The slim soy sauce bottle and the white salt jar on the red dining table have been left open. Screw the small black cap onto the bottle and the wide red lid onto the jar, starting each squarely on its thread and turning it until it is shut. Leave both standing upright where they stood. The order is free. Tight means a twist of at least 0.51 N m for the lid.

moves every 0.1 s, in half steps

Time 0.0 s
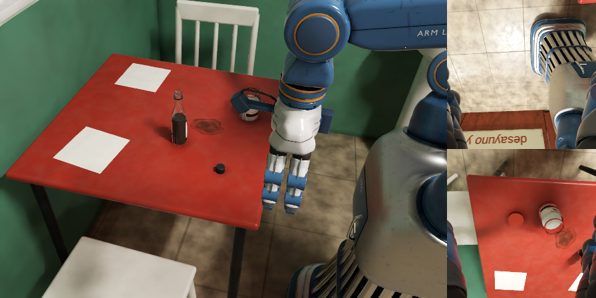C541 R570630540500600500478500402115t500428616i515570617m485570617e631551499 L530605358500600500522500598115t500572616i515429617m485429617e606543346

Li500501500m500501500
R495502496499498503500t500505500i500494500m500494500 L498504505500502500500t500495500i500506500m500506500
R486508489500498504500t500511500i500488500m500488500 L497512515500508500500t500488500i500512500m500512500
R469520480499494512500t500511500i500489500m500489500 L495528534500516500500t500488500i500511500m500511500
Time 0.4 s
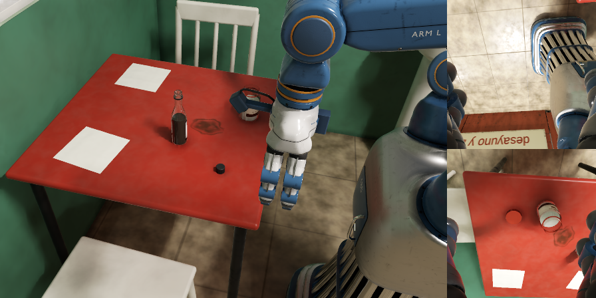C541 R568632539497600500480499402104t500435617i515562618m485562618e631551499 L530607360500600500526500596104t500564617i515438618m485438618e606543347

R449532468498490519500t500510499i500490499m500490499 L492546554500526500500t500490499i500511499m500511499
R436540459499488523500t500510499i500490499m500490499 L487558567500534500500t500490499i500511499m500511499
R427546454499486528500t500511500i500489500m500489500 L488566576500538500500t500489500i500511500m500511500
R425546451499486528500t500501500i500499500m500499500 L487568579500538500500t500488500i500512500m500512500
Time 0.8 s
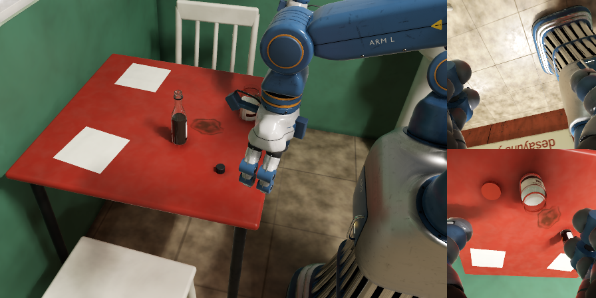C541 R553641529479598497490495401081t500447616i515551618m485551618e628553501 L527621376500600500551500586080t500552616i515450617m485450617e599544353

R424546449499486528500t500508500i500494500m500494500 L485568580501538502500t500488500i500512500m500512500
R423546447498484530500t500502500i500498500m500498500 L485568580501538502500t500488500i500512500m500512500
R425544446498484530500t500504500i500496500m500496500 L485568580500540500500t500497500i500502500m500502500
R427544445499486530500t500506500i500495500m500495500 L486568582500540500500t500489498i500509499m500509499
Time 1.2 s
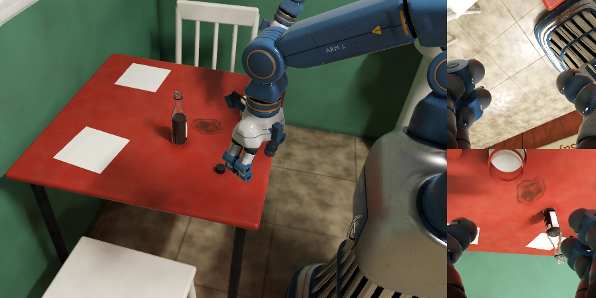C541 R536652518459591493503493400075t500450616i515548618m485548618e621557505 L524636394501600499574500567060t500542616i515460617m485460617e587547363

R426542444499486530500t500515498i500488499m500488499 L485568580503538501500t500496500i500503500m500503500
R425542442497486529500t500503500i500497500m500497500 L485568580503538501500t500492498i500507499m500507499
R426544444497486529500t500497500i500502500m500502500 L482568579501538502500t500485496i500513497m500513497
R426546448498484530500 L483568581501540502500t500501500i500499500m500499500
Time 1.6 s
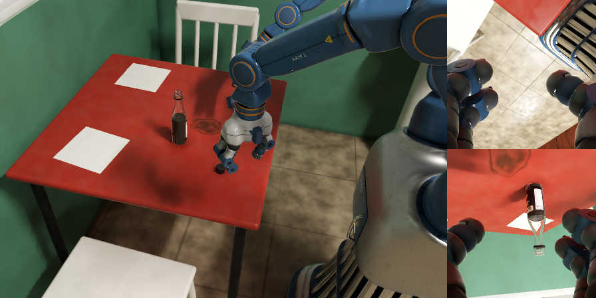C541 R522660507444582487514493401064t500456616i515543617m485543617e612567510 L520650410500600500589500545044t500533614i515467616m485467616e575554375

R426548453498484530500 L485568580500540500500i500497501m500497501
R424552458499486530500 L485568580500538500500t500508502
R425558464499486528500 L485568580501538502500i500497501m500497501
R434554473498488526500 L484568578501538502500
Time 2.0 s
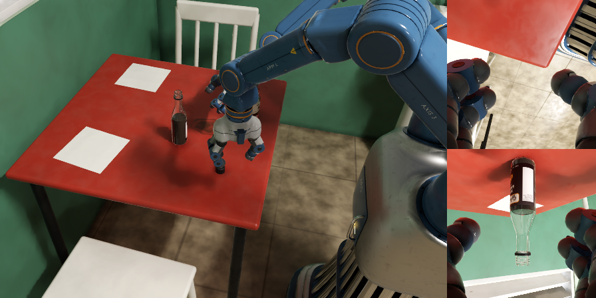C541 R505672497430568478526497404071t500453616i515546617m485546617e602587519 L517666428500600500599500516050t500537616i515465617m485465617e565566388

R445546481499490523500 L483566581501540502500
R460534487499492516500 L484566578500538500500
R476522492499496512500 L485566575500538500500
R489510497499498507500 L486560568503534501500
